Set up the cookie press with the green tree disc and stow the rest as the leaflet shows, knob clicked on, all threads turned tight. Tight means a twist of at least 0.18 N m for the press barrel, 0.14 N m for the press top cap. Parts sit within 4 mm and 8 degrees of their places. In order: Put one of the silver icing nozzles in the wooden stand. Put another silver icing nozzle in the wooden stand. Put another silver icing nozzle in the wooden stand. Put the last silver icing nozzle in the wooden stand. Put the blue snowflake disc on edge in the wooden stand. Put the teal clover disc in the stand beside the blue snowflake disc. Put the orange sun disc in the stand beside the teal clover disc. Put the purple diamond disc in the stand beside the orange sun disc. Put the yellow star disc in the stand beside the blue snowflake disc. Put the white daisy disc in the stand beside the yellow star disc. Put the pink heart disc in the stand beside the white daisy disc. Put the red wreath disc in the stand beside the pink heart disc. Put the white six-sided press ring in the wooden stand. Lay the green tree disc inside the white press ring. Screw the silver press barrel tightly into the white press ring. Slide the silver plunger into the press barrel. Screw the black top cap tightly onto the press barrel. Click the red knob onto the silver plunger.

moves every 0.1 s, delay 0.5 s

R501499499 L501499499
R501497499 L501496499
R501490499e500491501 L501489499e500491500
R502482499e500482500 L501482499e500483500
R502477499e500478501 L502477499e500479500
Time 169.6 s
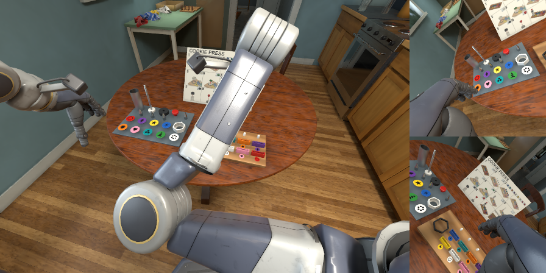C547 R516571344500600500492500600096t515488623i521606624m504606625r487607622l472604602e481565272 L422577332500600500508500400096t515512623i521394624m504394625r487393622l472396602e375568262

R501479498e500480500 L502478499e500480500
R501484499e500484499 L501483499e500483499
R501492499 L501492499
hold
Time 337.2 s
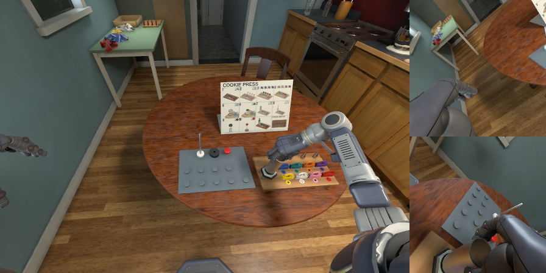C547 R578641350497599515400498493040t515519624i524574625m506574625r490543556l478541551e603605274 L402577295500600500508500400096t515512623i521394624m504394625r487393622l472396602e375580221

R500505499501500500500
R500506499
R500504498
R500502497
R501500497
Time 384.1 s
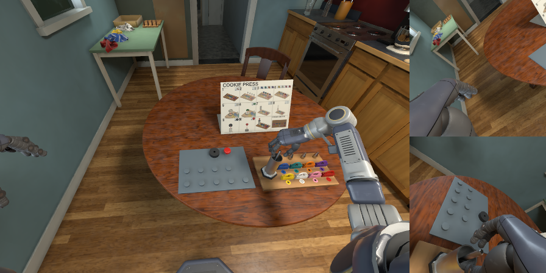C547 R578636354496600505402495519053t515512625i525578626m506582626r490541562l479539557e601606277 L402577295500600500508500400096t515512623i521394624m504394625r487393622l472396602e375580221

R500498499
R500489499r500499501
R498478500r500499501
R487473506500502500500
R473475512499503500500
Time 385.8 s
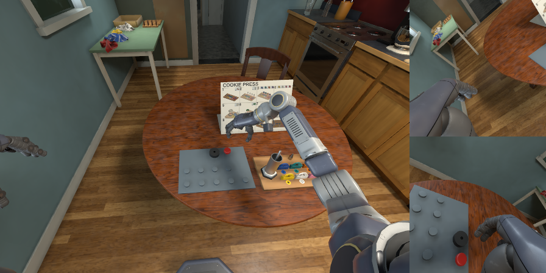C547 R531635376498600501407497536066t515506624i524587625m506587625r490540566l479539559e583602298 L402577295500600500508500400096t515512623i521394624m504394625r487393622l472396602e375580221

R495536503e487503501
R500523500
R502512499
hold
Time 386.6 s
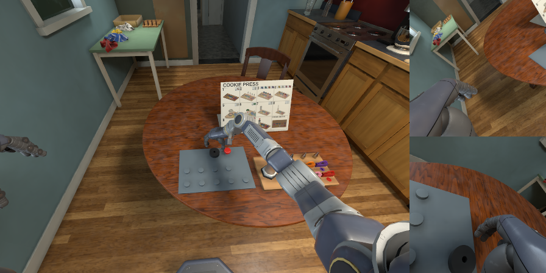C547 R513664385499600501410499543066t515506624i524587625m506587625r490540566l479539559e565604304 L402577295500600500508500400096t515512623i521394624m504394625r487393622l472396602e376580221

R501520498
R501520498
R500515499
R500509499
R501505499
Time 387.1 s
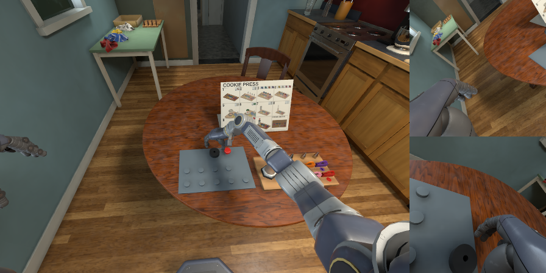C547 R513666385499600501410498543066t515506624i524587625m506587625r490540566l479539559e564605304 L402577295500600500508500400096t515512623i521394624m504394625r487393622l472396602e376580221

hold
hold
hold
hold
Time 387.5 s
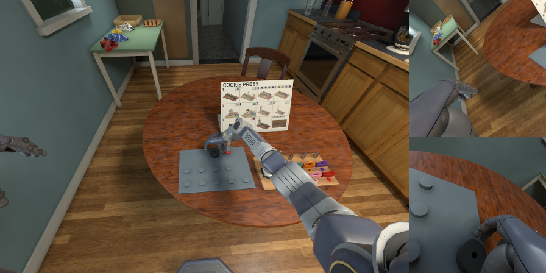C547 R513673385499600501410499543066t515506624i524587625m506587625r490540566l479539559e561606304 L402577295500600500508500400096t515512623i521394624m504394625r487393622l472396602e376580221

hold
hold
R501499499
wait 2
Rt500509500i500491500m500492500
Rt500513500i500487500m500488500
R501499499t500512500i500488500m500488500
Rt500499500i500500501m500496500
Rt501511499i499497500m500497499r500500499l500500499
R501499499t502523496i499491498m500493497r500500497l500500498
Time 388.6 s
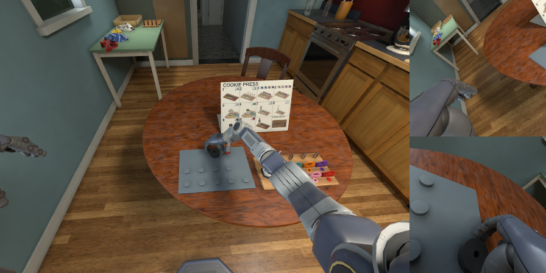C547 R513674385499600501410498543066t515506624i524587625m506587625r490540566l479539559e561606305 L402577295500600500508500400096t515512623i521394624m504394625r487393622l472396602e376580221

Rt502530494i499487497m500488496l501500497
Ri499486497r500500497l501501497
R501493499t502529493i498484497m500485496r500500497
R501484499r500500497l501501498
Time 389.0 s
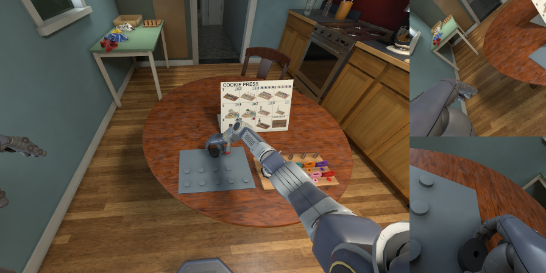C547 R513674385499600501410498543052t515512624i524579626m506578626r490540566l479539559e561605305 L402577295500600500508500400096t515512623i521394624m504394625r487393622l472396602e376580221

R503471498r500500497l500500498
R507457496500499501500
R516450492500497501500r500501497l500500498e526493498
R527450486500494500500e530492496
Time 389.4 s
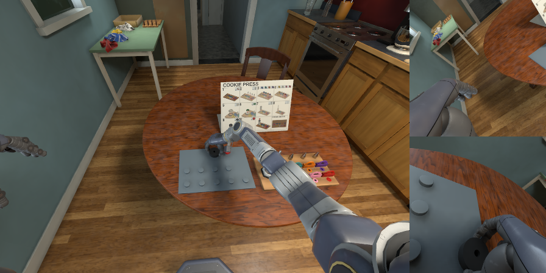C547 R513674385499600501410499543048t515515624i524578625m506579625r490540562l479539556e561605304 L402577295500600500508500400096t515512623i521394624m504394625r487393622l472396602e376580221

R536456481499492500500e530493493
R543462479499490500500r500501499l500501499e529494491
R547468477499489500500e528494490
R549472476499489500500
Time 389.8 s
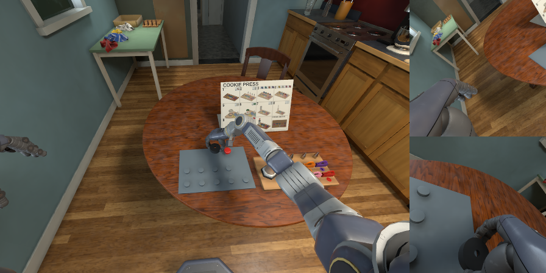C547 R515659384498600501409497542048t515515624i524578625m506579625r490540559l479540554e570604303 L402577295500600500508500400096t515512623i521394624m504394625r487393622l472396602e376580221

R551476476500488500500r500501499l500501499
R552478475500488500500
R553481474499488500500
R553483474499487500500e523488489
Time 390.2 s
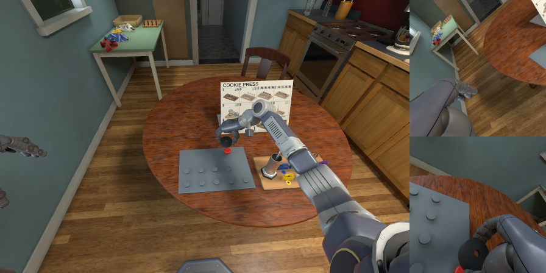C547 R531641376498600501405498531048t515515624i524578625m506579625r490541557l478541552e583602298 L402577295500600500508500400096t515512623i521394624m504394625r487393622l472396602e376580221

R551485475499488500500
R547488477499489500500
R537493482499491500500
R523499489500495500500
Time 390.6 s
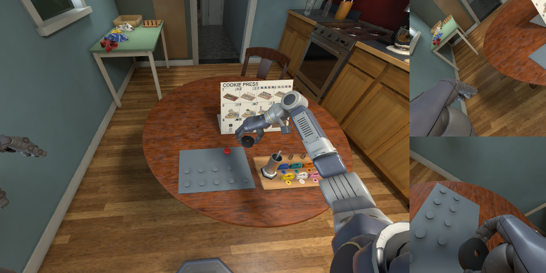C547 R553631366499600502401498514048t515515624i524578625m506579625r490542556l478542551e594601292 L402577295500600500508500400096t515512623i521394624m504394625r487393622l472396602e375580221

R511503494500497500500
hold
hold
hold
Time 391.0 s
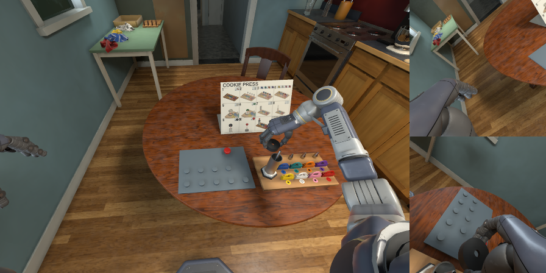C547 R574625356498600501400498497048t515515624i524578625m506579625r490542556l478542551e601596287 L401577295500600500508500400096t515512623i521394624m504394625r487393622l472396602e375580221

hold
hold
hold
hold
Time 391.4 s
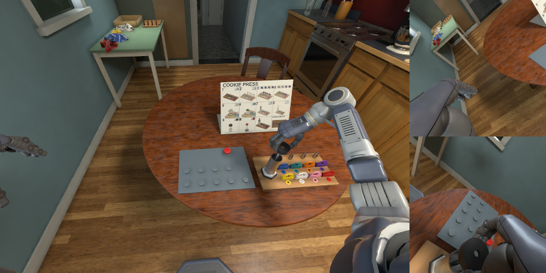C547 R578626353498600501400498493048t515515624i524578625m506579625r490542556l478542551e602596286 L402577295500600500508500400096t515512623i521394624m504394625r487393622l472396602e375580221

R500506500499500500500
R500513500
R500514500
R501512499500500501500
R502513499500500504500
R503515499500500507500
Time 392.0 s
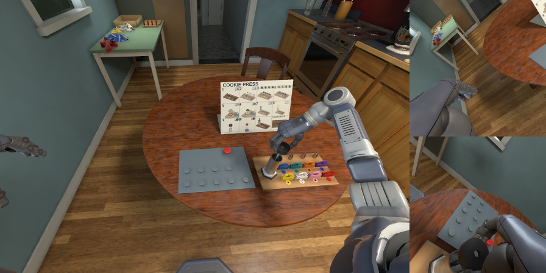C547 R578627354498600500400498493048t515515624i524578625m506579625r490542556l478542551e602597287 L402577295500600500508500400096t515512623i521394624m504394625r487393622l472396602e375580221

R504515499500500508500
R504514499500500507500
R502509499500500505500
R500505499
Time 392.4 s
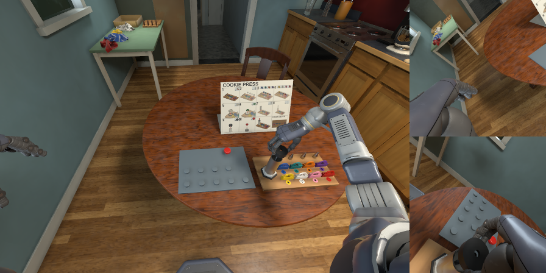C547 R578633354496600499400496493048t515515624i524578625m506579625r490542556l478542551e600599286 L402577295500600500508500400096t515512623i521394624m504394625r487393622l472396602e375580221

R498502499
R497501499
R498501499
R499502499500500499500
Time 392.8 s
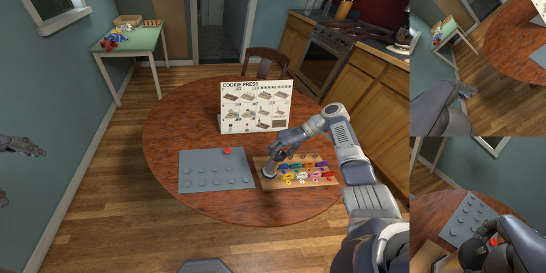C547 R579639354485599499401485493048t515515624i524578625m506579625r490542556l478542551e599600286 L401577295500600500508500400096t515512623i521394624m504394625r487393622l472396602e375580221

R499501499500500495500e503498499
R498501499500500492500
R498500499501500492500
R499501499501500493500
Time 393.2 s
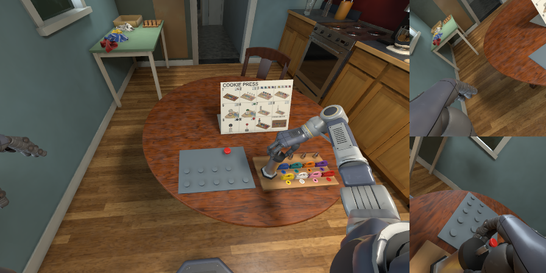C547 R578640354485599499401485493048t515515624i524578625m506579625r490542556l478542551e599601286 L402577295500600500508500400096t515512623i521394624m504394625r487393622l472396602e375580221

hold
hold
hold
R500500498500523499500t503533492i498482497m500483496r499501499
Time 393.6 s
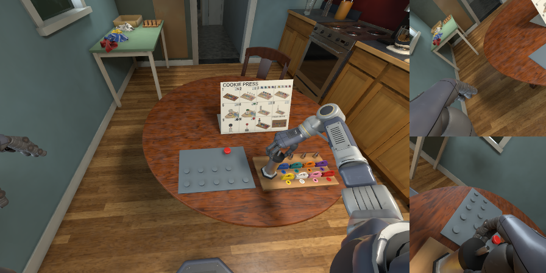C547 R578641354495600499400495493048t515515624i524578625m506579625r490542556l478542551e599601286 L401577295500600500508500400096t515512623i521394624m504394625r487393622l472396602e375580221

R500500498500547499500t503534491i498481497
R500500497500555500500
R500500497500556500500t504535490i498481496e486534457
R500501498500556500500
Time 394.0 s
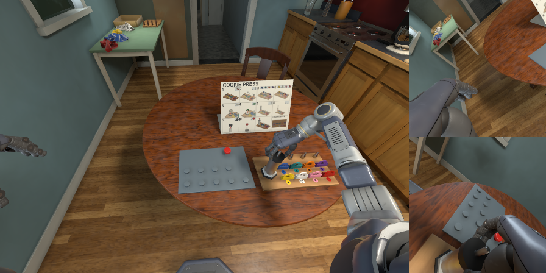C547 R578641354498600500400498493048t515515624i524578625m506579625r490542556l478542551e600601285 L402577295500600500508500400096t515512623i521394624m504394625r487393622l472396602e375580221

R500501499500556499500
R499500499500555499500
R499500498500555499500
R499500498500556500500
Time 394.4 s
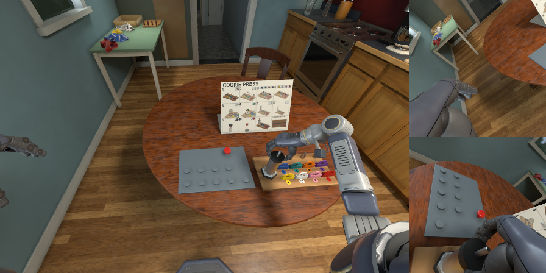C547 R578641354498600500423499564048t514515624i524578625m506579625r490543556l478542551e596615268 L401577295500600500508500400096t515512623i521394624m504394625r487393622l472396602e375580222

R499501498500556500500e481506510
R499501499499556499500
R499501499499556499500
R499501499499556500500
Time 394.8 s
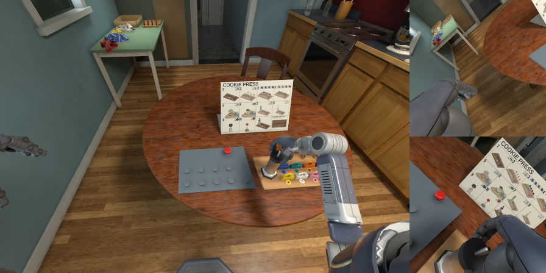C547 R578641354499600502495498600048t514516624i524578625m506579625r490543556l478542551e584626258 L402577295500600500508500400096t515512623i521394624m504394625r487393622l472396602e375580222

R499500499499553500500e494484545
R498500499499538500500t505534490m499482495
R499500499499522500500
R499500499499514501500
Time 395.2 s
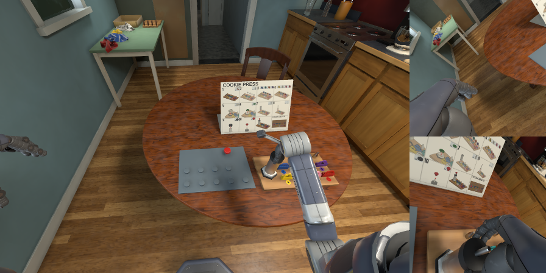C547 R577641354501600502571498570047t514516624i524578625m506579625r490543556l478542551e577627266 L402577295500600500508500400096t515512623i521394624m504394625r487393622l472396602e375580222

R499500499499513501500
R499498501500513501500e480501510
R500499500500512501500e462507507
R500500498499512500500e459506506
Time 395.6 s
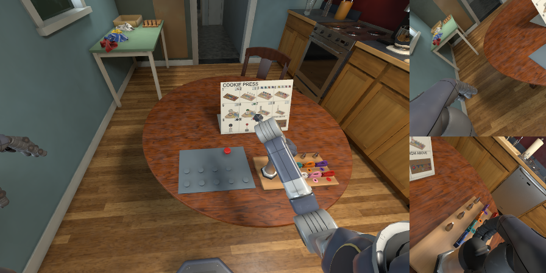C547 R577641354502600502598497520047t516516624i524578625m506579625r490543556l478542551e574623280 L402577295500600500508500400096t515512623i521394624m504394625r487393622l472396602e375580221

R500500498499513500500e465501508
R500499499500515501500e465496511
R500499500501520501500e460491515
R500499500500524500500e458486519
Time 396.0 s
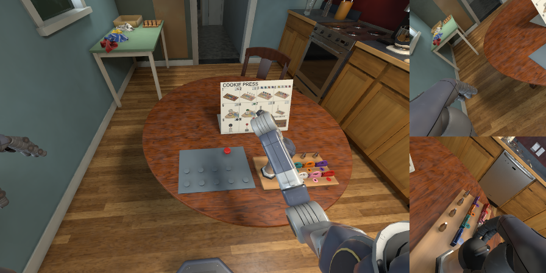C547 R577641354502600501600498501047t516516624i524578625m505579625r490543556l478542551e565623284 L401577295500600500508500400096t515512623i521394624m504394625r487393622l472396602e375580221

R500499499500525500500e462481521
R500499499500526500500e466476522
R500499500500532500500e468465529
R500500500500539501500t502534491m501483496e473453536
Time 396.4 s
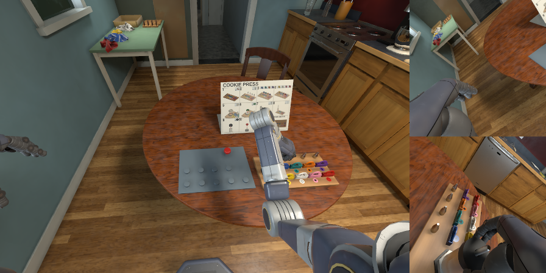C547 R578642354502600501597498477047t516516624i524578625m505578625r490543556l478542551e550622288 L402577295500600500508500400096t515512623i521394624m504394625r487393622l472396602e375580221

R499500500500533501500e484457530
R499499500500517500500
hold
hold
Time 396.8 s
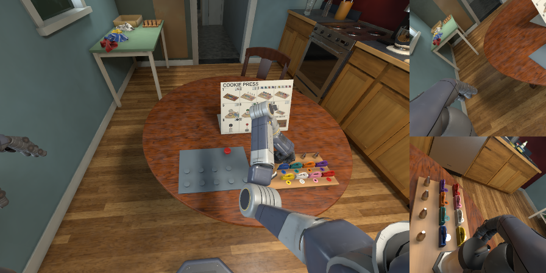C547 R578642354502600499579498438047t516516624i524578625m505578625r490543556l478542551e535611298 L402577295500600500508500400096t515512623i521394624m504394625r487393622l472396602e376580221

hold
Rt501520497i498489499m500490498
Rt500502500i500499500m500499500
Rt500499500i500501500m500501500
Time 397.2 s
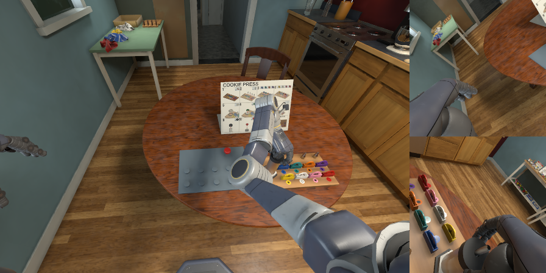C547 R577641354502600498556498417048t516516624i524578625m507579626r490543556l478542551e531600306 L402577295500600500508500400096t515512623i521394624m504394625r487393622l472396602e375580221

Rt500498500i500503500m500503500
Rt500497500i500503500m500503500
Rt500493500i500507500m500506500r500499502l500499501
Rt500495500i499506500r500498504l500498504
Rt500498500i499503500m500502500l501497504
R501500499500489500500t500501500i499498500m500499500r500499506l501499505e492505493
R501501498500466500500
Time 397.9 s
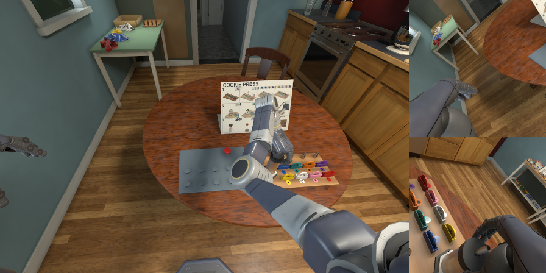C547 R577641354502600499556498417053t515513625i525581626m507582626r490543556l478542551e531600306 L402577295500600500508500400096t515512623i521394624m504394625r487393622l472396602e376580221

R502501497500449500500r500500504l501500503e482536461
R501499497500443500500
R501499498500443500500r500500502l500500502
R501500499500443500500
